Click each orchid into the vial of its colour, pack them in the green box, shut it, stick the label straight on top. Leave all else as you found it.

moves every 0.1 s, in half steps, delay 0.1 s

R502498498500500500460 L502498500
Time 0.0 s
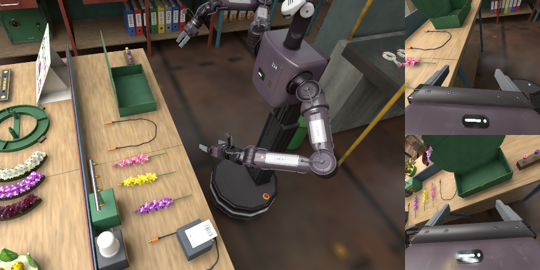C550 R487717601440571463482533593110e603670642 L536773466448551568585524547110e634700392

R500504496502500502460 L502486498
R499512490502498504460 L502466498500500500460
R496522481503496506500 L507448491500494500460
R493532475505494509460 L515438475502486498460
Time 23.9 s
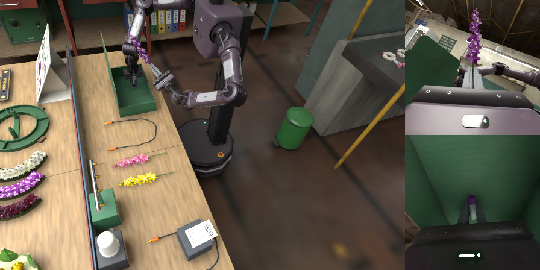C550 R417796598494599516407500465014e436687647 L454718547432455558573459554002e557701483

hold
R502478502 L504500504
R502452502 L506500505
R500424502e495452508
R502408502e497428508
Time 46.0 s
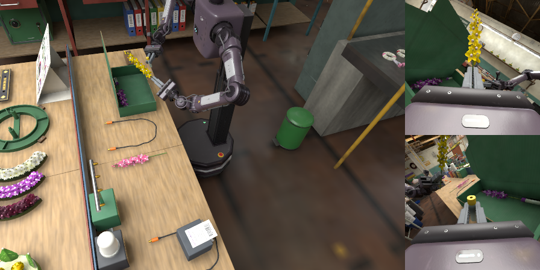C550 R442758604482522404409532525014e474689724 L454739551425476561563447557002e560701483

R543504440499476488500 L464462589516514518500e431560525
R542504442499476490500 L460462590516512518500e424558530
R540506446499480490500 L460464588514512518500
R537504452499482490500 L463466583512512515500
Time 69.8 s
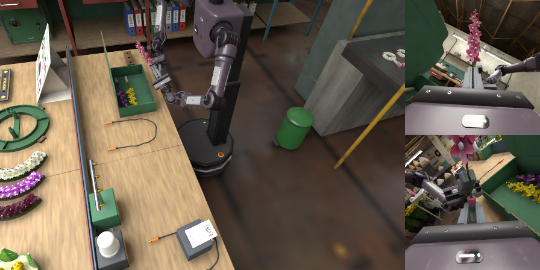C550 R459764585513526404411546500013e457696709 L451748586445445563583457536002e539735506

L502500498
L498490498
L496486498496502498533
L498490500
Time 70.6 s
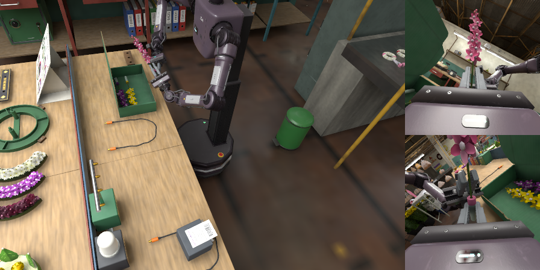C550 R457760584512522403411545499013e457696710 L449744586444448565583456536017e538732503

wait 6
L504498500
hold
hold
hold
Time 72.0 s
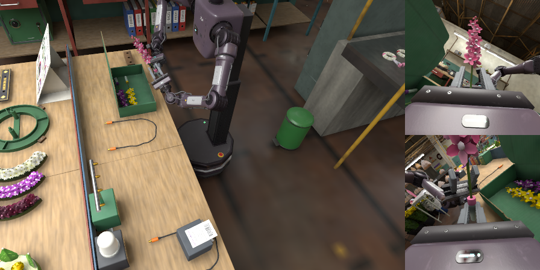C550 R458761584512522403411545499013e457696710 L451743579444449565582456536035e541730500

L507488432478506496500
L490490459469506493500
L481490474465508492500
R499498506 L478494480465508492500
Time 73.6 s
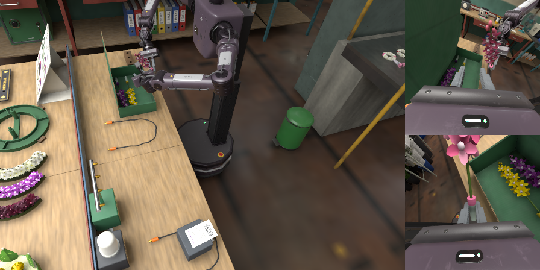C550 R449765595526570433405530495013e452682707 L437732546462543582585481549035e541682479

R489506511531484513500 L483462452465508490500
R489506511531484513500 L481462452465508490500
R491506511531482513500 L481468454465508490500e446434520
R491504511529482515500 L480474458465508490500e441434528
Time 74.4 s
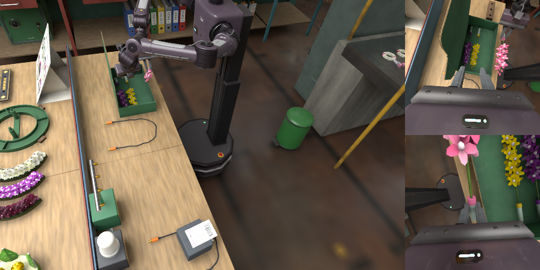C550 R443768599518596480403514480013e439670682 L426721525480584551589494545035e520658488

R453508521528486521500e489470432 L469512471465508490500
R439510528526488523500 L467518474465508492500
R428514532526488523500 L467520474465508492500
R424520532524488523500 L468518476467508490500
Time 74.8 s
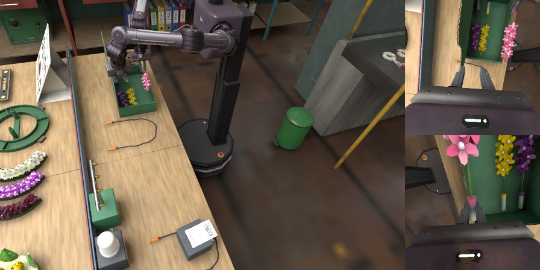C550 R431771604503600501404503472013e437664669 L419724518489595528592499540035e505649501

R435538527520490520500 L474514481473506493500
R449558523514492516500 L483510486480504496500
R472568513507496511500 L495504493488502497500
R491568505504498504500e494560485
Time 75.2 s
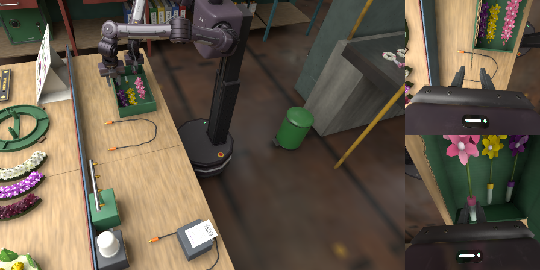C550 R417781609490598515406495465013e436667658 L413727514495599511593500536035e494648514

R502562500e494570495 L506500501
R504550500500500502517e498560500 Le491508507
R502528500
R502508500498500500500
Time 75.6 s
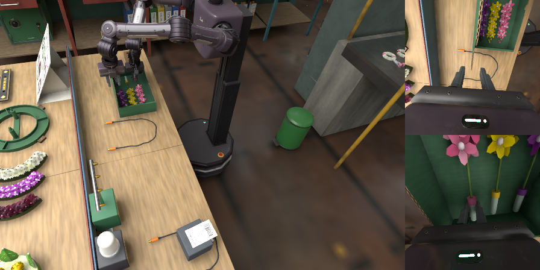C550 R416794610488598516407494464013e435680656 L413727514496599510593500536035e493648516

hold
hold
hold
hold
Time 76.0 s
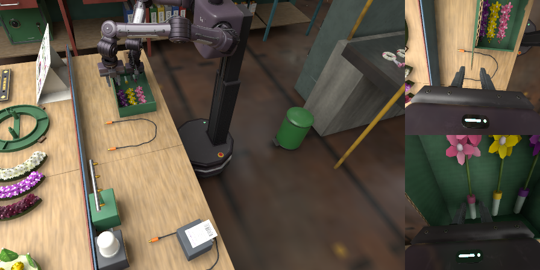C550 R416794610488598515407494465030e435681657 L413727514496599510593500536035e493648516

hold
R502498502
hold
R504496502 L506498503
hold
R502498502 L506500503
L506500503
hold
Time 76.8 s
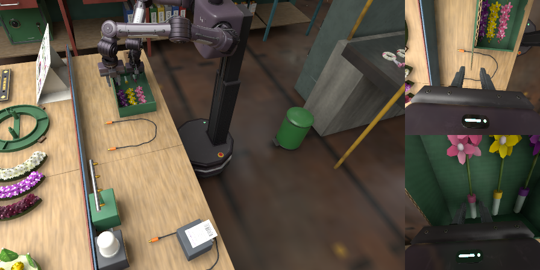C550 R417794610488598515407494464030e435680657 L413727514496599510593500536035e493648516

R502496500
R502476500
R504452500
R502426500
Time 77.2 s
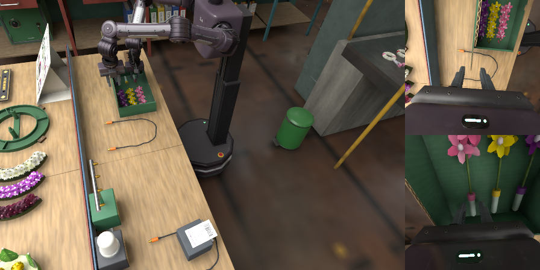C550 R416790610488598515407494465030e435679658 L413727514496599510593500536035e493648515

R498408502
R487402513498500500500
R473406525498500500505
R456418537496498500500
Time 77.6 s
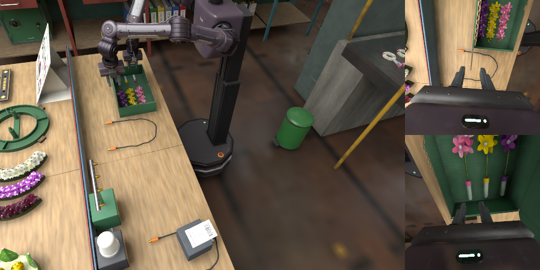C550 R414771611488598514407494465030e436669664 L414727514496599510593500536035e493648515

R443432546494498499500
R436440553494498497500
R434446555492498497500
R432448555492498499500
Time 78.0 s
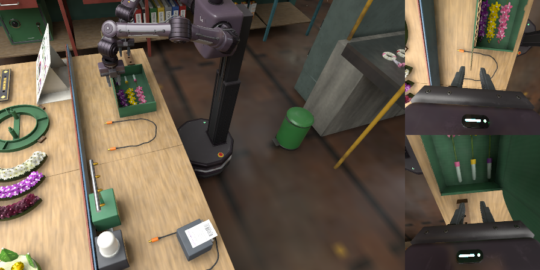C550 R401756622489599510407493463035e439661676 L413727514496599510593500536035e493648515

R432446555494498501500
R437438547494498499500
R442428538492498497500e506474497
R449418525490498497500e504462478
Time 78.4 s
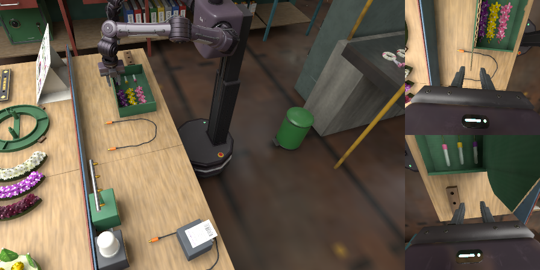C550 R385743633490599503408492462035e442658683 L413727514496599510593500536035e493648515

R455414507490498495500e503456456
R460430476489502489500e491466417
R464452446488504485500e482484385
R475480437489504487500e484504390
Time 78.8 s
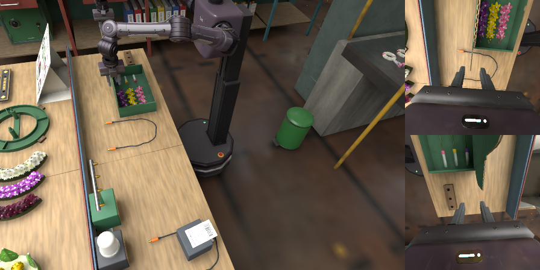C550 R375727632497600495407495463035e443649675 L414727514496599509593501536035e493648515

R488502446493502491500e487518414
R499508474496502496500
R505502494
hold
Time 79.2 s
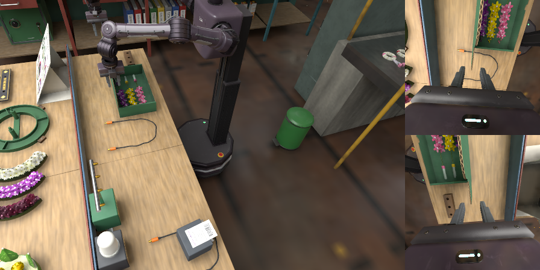C550 R371727622503599490406500465035e441650659 L413727513496599510593500536035e493647515

hold
hold
hold
hold
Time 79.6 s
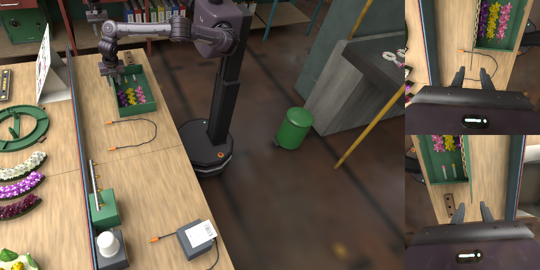C550 R372727622503599490406499465035e441650659 L413727514496599510593500536035e493647515

R506500499
R508500499
hold
hold
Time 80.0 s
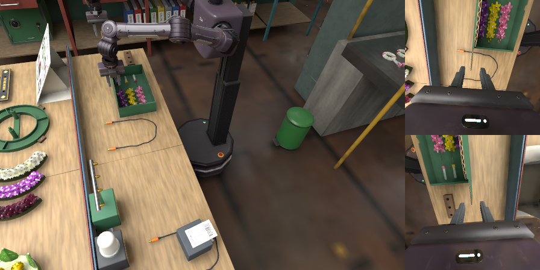C550 R372727622503599490406499465035e441650659 L413727514496599510593500536035e493647515

hold
R504516496 L502516498
R507532495 L502532498
R507544495 L502544500
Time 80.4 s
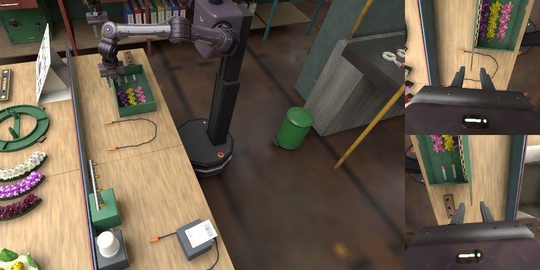C550 R372729621503599490406499465035e440651659 L413729514496599510593500536035e493648515

R506548497 L502548504
R506544497 L504544504
R506534499 L504534504
R506518499 L504518504
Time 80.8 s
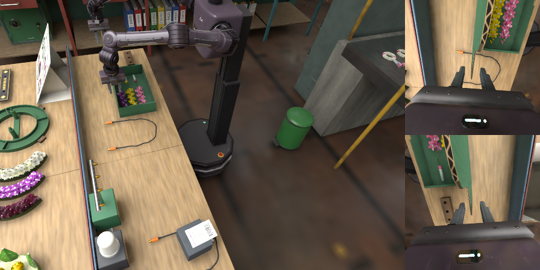C550 R372739620503599490406500465035e439655661 L413739514496599510593500536035e492653513

L504504502
hold
R504498500500500500465 L506500501500500502465
hold
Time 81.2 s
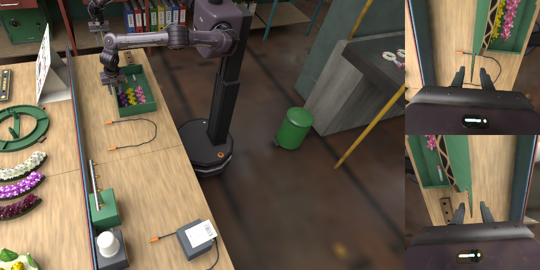C550 R372741620503599490406499465035e438656661 L413741515496599510593501536035e491654513

hold
hold
L504498500
hold
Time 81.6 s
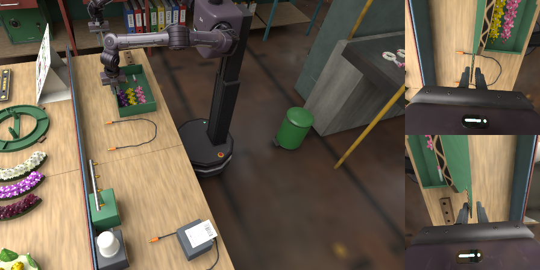C550 R372741620503599490406500465011e438656661 L413741515495599510593501536005e492654512

hold
hold
L504498500500500500500
hold
hold
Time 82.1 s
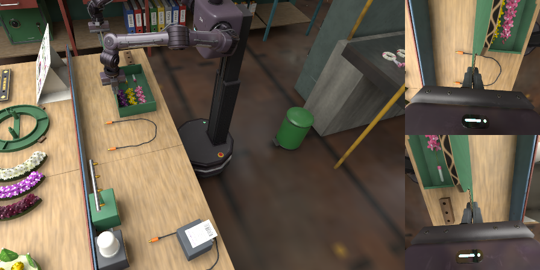C550 R372741620503599490406500465002e438656661 L413741515496599510593501536002e492654513

hold
hold
R506496503
R506496505
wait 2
R510498505500508502500 L510500501500492502500
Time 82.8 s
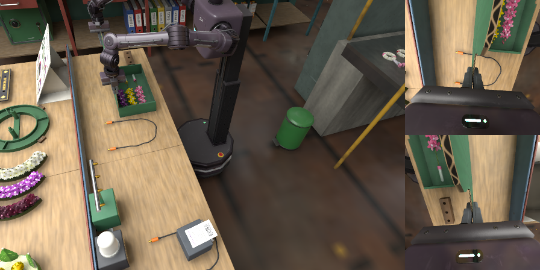C550 R372741620503599490406499465002e438656661 L413741515496599510593501536002e492654513

R515498506498516502500 L516500504500484504500
R523496509498524504500 L524500505500474504500
R527498511495532506500 L527500507499468506500
R529498509493536505500 L529500509499464508500
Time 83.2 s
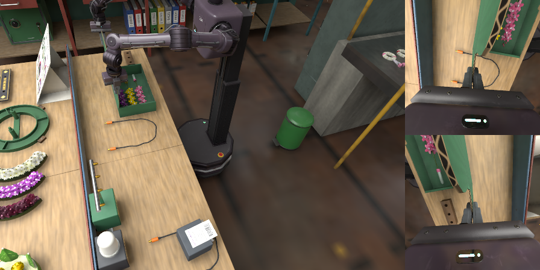C550 R374741621500599490403497475002e439656668 L415741516492599508589503546002e495654508

R529498509493538505500 L527500511499462508500
R528500505493538505500 L525502511501462508500
R526502503493538505500 L523504511501462508500
R526502503491538505500 L523504513501462508500
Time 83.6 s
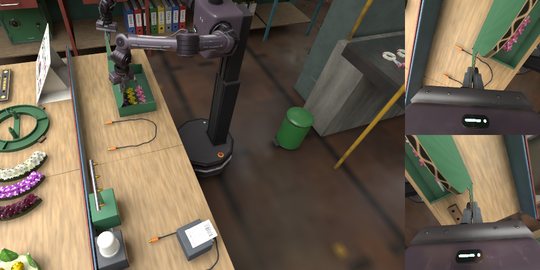C550 R380741623491599487400492501002e441657681 L420741519485599504573508568002e503655500

R526502503491538505500 L523504514503462508500
R526502501492538503500 L523504514503462508500
R526504501492538503500 L521504514503464508500
R526504499492538503500 L520506516503464508500
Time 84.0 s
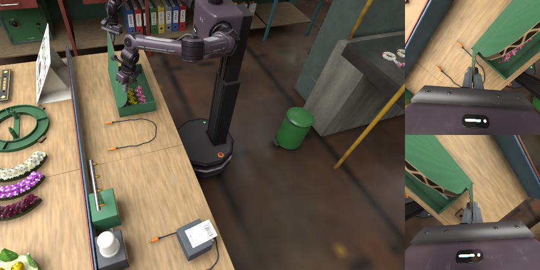C550 R385742623484598485405488529002e444659689 L424742522478597500551512585002e508657496

R526504499490536503500 L518506516505462509500
R525504497489536505500 L516506516505464509500
R525504495489536505500 L516506516505464509500
R523504492489536505500 L514508518505462511500e498504500
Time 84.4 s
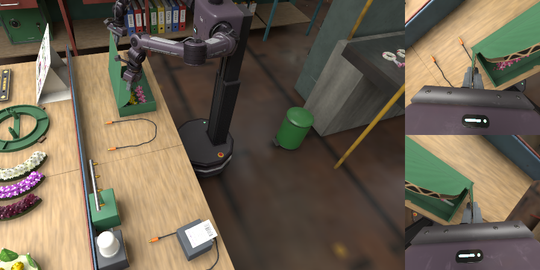C550 R390743622476596485417488554002e446662695 L427743526472596496526512596002e510659493

R521504492488536503500 L512508517505464511500
R521504492488536503500 L512506517505466509500
R521504492488536503500 L512506517507464509500
R519504490488536503500 L510508517507464511500
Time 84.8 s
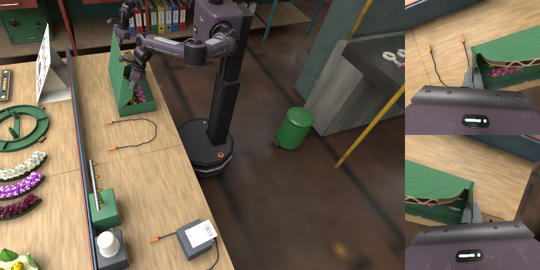C550 R395745621469594484435491576002e447664697 L429745530466594491498509600002e510660493

R519504490488536503500e496502496 L508508517507464511500
R517504490488534503500e495500491 L508506517507464511500
R517506490485534504500 L508508517507466511500
R521512494485528508500 L512514515504472517500
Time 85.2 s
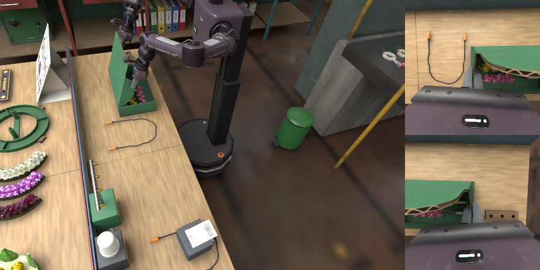C550 R398746618462591485457498590002e447665697 L430746534462591486471502596002e508662494

R526518499484522516500 L519522514502478522500
R532526505485512525500 L527528513495488528500
R535532510487504531500 L535534512490496533500
R533536510486500533500 L535538512486498533500e490530503
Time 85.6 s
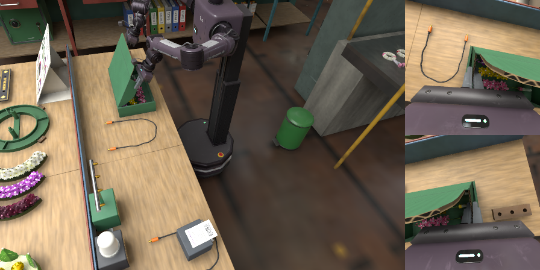C550 R403751618448584481472504596002e449670702 L434751537449584480457495590002e507665493

R529536509487498531500 L529538509487500531500e483528508
R523530509491498525500 L523532507489500525500
R517520508494498517500e529532531 L518522504492500517524
R510510505497498510500 L510512501495500510500
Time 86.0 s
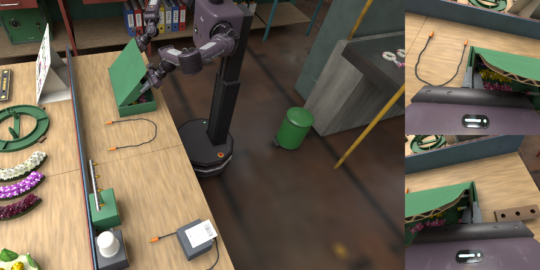C550 R409758620431568475471506595002e456678711 L440758540432568473458494591002e505672494

hold
hold
hold
L502498500
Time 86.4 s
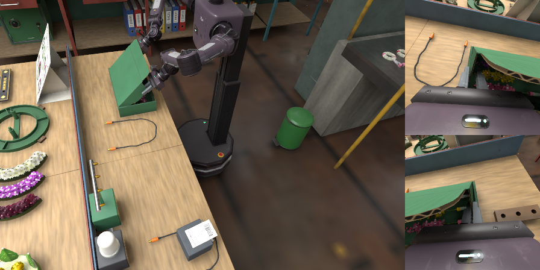C550 R410760621428564474470506595002e458680714 L441760540429564472459494591022e504673494

hold
hold
hold
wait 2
L500498498
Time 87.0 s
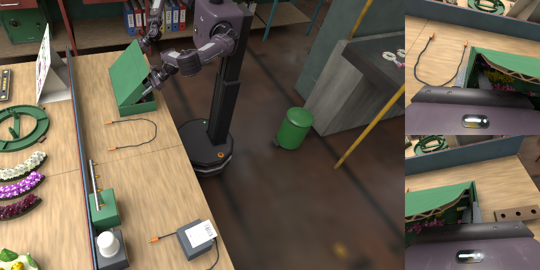C550 R410760621428564474470505595002e458680714 L441760540429564471458494591026e504673494

L498498498
hold
hold
hold
L522484504
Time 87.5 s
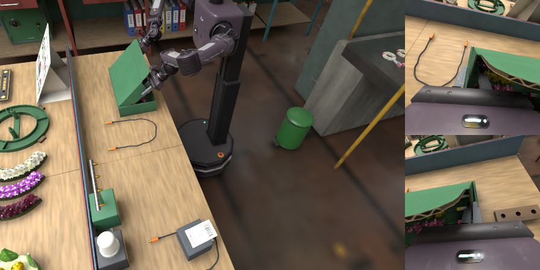C550 R410760621428564474470505595002e458680714 L440760540429564471458494591026e504673494

L540470506502500500500
L555468512509504495500
L564474519513510489530
L552494522518514484500
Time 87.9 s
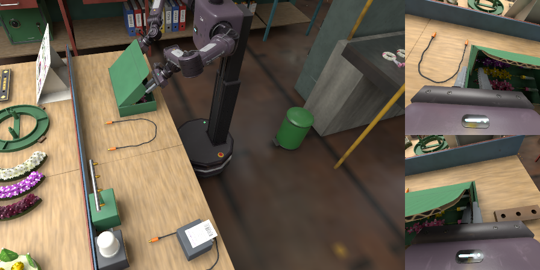C550 R410760621428564473470505595002e458680714 L448755541430566474460492591026e508673492

L534514524522516480500
L525522525526518481500
L523522525528518481500
L521516528528518483500
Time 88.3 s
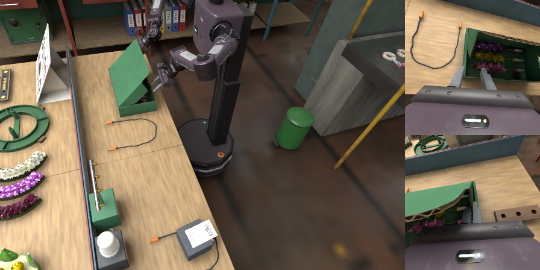C550 R410760621428564473470505595002e458680714 L456757546438578494469482593046e524671484

L519508532528516483500
L512494538530512483500
L505480545534508486500
L496464552534502488500e498490502
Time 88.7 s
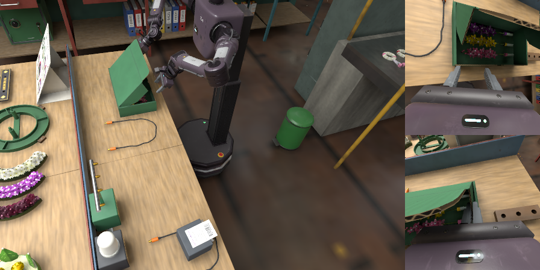C550 R410760621428564473470505595002e458680714 L460758554449584519476465591056e534673481

L488448557536496488500e483482506
L479434562535492492500
L473424565533490493500
L469418565533486495500
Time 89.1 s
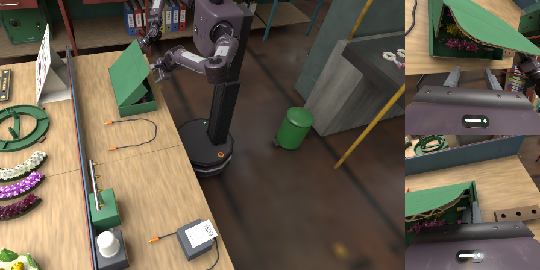C550 R410760621428564473470505595002e458680713 L457748566455580540470445578056e532670481

L465416563530484499500
L464420556530482501500
L462426550532480503500e479490510
L465436543529478507500
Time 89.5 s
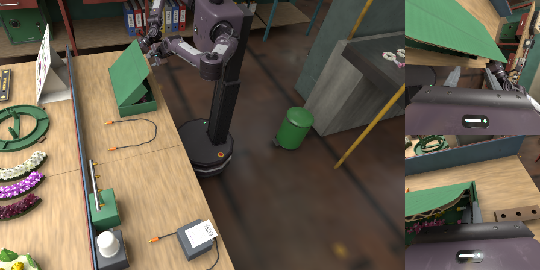C550 R410760621428564473470505595002e458680713 L449730580451570552461429559056e526667483

L466446535527476511500
L469456525525476515500
L472466515522476518500
L475476507518476520500
